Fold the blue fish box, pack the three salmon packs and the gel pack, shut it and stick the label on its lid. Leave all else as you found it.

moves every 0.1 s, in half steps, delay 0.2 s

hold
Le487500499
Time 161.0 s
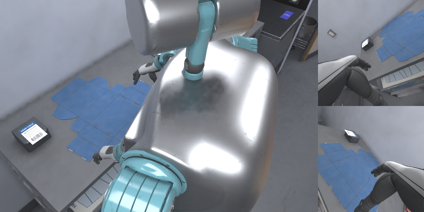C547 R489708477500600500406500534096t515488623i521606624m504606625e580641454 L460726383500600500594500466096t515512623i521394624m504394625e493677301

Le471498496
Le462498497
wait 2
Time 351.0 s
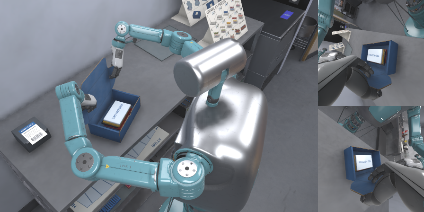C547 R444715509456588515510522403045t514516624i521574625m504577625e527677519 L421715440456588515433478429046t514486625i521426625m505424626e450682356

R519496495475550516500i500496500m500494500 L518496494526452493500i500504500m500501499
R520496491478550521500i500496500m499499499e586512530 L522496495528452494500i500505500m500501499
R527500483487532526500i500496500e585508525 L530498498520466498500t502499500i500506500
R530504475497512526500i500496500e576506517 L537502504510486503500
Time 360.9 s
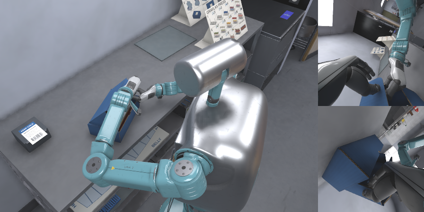C547 R464732491406490532469496405007t516527624i520542623m505555622e588726507 L473714478487579560461551424026t517475625i521434625m504434625e455699361

Ri500517502m500508503e503518480
Rt499498500i500515500e502518478 Lt497502500
Rt499502500i500508500e500520474 Lt497501500
Rt499504501e501522470
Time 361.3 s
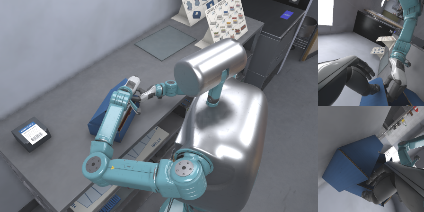C547 R464732491406490532469496405026t516523624i521561626m505565624e588730503 L473713477488580559461551423026t516475625i521434625m504434625e455698361

Rt499504500e499526466
Rt500503500m500501500e497528459 Lt498501500
Re495532452 Lt499501500
Rt500502500e490534446 Lt499500500
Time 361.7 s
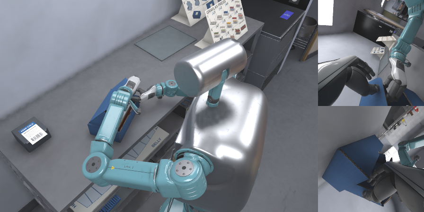C547 R464732491406490532469496405026t515525624i521566625m505566625e588734497 L473713477488580559461551423025t514474625i521434625m504434625e455698361

R500500500t500503500e485538436
Re478536428
R511502496e493524438
R530504488e520508459 Lt500501500
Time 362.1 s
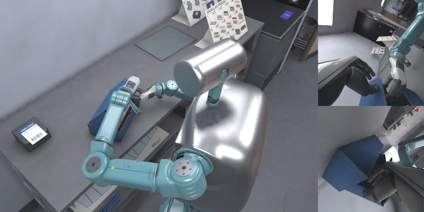C547 R464732491406490532469496405026t515526624i521566625m505567625e586742485 L472713477488580559461551423024t514473624i521434625m504434625e455698361

R552498496498498493500t500503500e549488496 L502502501
R566488514494492482500e564466536 Lt500501500
R557476541488486470500t500501500 Lt501501500
R536464570483480458500t500499500
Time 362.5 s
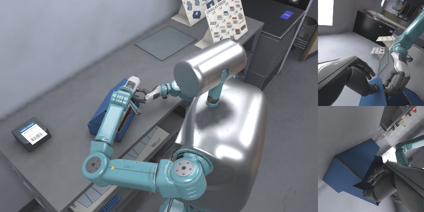C547 R472732490405495530470496405023t515528625i521566625m505567625e590744477 L473713477488580559461551423024t514473624i521434625m504434625e455698361

R511456578479478450500
R489454571477478448500e453410632 Lt501501501
R470458547476480453500t500499500e425426604
R450464524475484457500e408438580
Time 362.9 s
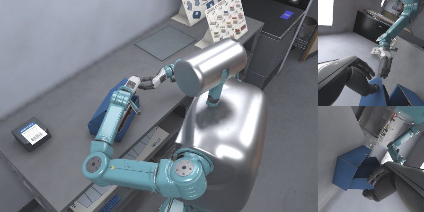C547 R479725503405529515482492402024t515528625i521566625m505567625e595728501 L473713477488580559461551423023t515472624i521434625m504434625e455698361

R437468511476486460500e394452556
R432470505476486460500e378468533 Lt501502500
R428468501476486460500e367472516 Lt501503500
R420474487476488460500e361472501
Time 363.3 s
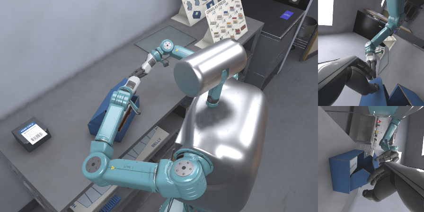C547 R468719508419558495490478403024t515527625i521566625m505567625e576714519 L473713477488580559461551423023t515472625i521434625m504434625e455698361

R414484472474488462500
R419500451476490466500
R433518433482492475500 Lt500503501
R445530428487496482500
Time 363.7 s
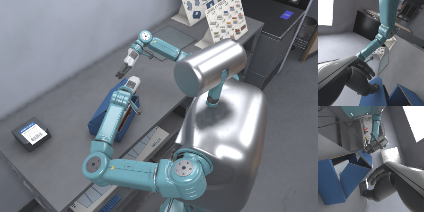C547 R454716504438575477491464407024t515527625i521566625m505567625e547709519 L473713478488580559461551423023t515472624i521434625m504434625e455698361

R451532430487498484500
R458528441488498486500
R468524454490498490500
R480514471495500493500
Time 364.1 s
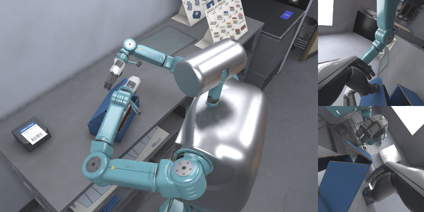C547 R441722487454581464488454412024t515527625i521566625m505567625e530708512 L473713478488580559461551423023t515472625i521434625m504434625e455698361

R492506488498500499500
Lt499504500
hold
hold
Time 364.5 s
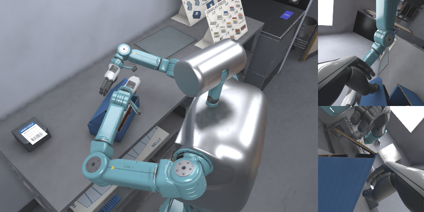C547 R437725482458582461486452414024t515527625i521566625m505567625e525708507 L473713477488580559461551423023t516472625i521434625m504434625e455698361

R504504501
R513510500 L499498502500500497500
R514512498 L497504503502500501500t499504501
R511508499500500503500 L495516503502500510500
R507506498501500506500 L493528502505500517500
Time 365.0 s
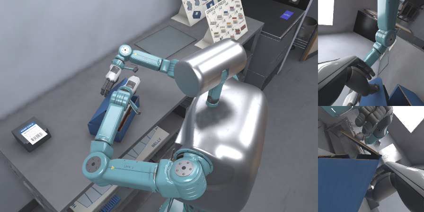C547 R439726482458582461486452413024t515527625i521566625m505567625e526710508 L473713478489580559462551423024t515473624i521434625m504434625e455698362

R504504498502500507500 L493534502507500521500
R507506498504500511500 L493540502507500523500
R510508498504500514500 L493542502507500523500
R510508498506500518500 L496542502507500523500
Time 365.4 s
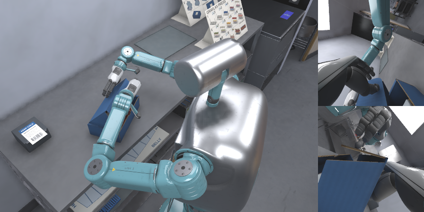C547 R441727481455581462488452413024t515527625i521566625m505567625e529712509 L471717478481576562456549425024t515473624i521434625m504434625e456701361

R510510498507500521500 L497542500507500521500
R510508498505500517500 L497532500506500515500
Rt502500500
hold
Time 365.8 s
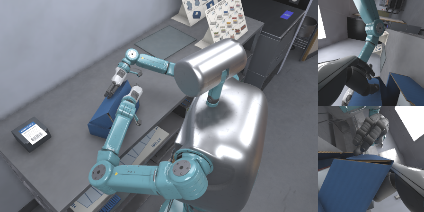C547 R442728481443575466495455411024t513528624i521566625m505567625e535716510 L471726478468568566448545428023t515473624i521434625m504434625e459708360

Rt503499500
hold
R501506498t504499500 L500506500500500503500
R505510497 L503516500501500508500
R508512496 L506526499502500510500t498504501
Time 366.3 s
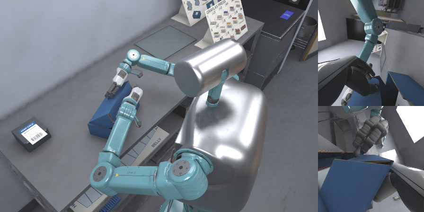C547 R443728481442574466495455411024t514528624i521566625m505567625e537717510 L470727478466567566447545428024t516473624i521434625m504434625e460710359

R508514496t505499500 L504530498502500507500
R507514498 L504530498
R507514498t507499501 L507526498
R507514498 L512508492
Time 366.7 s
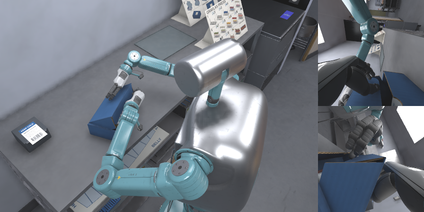C547 R444730480442574466496456411024t513528624i521566625m505567625e538717510 L471731478463564567445543428024t515473625i521434625m504434625e462715359

R507516498t508498501 L518484484
R508518496 L508466468503494493500
R507522495t511497501 L490458448507484482500t498502500
R505524497 L471462433508474471500t498501500
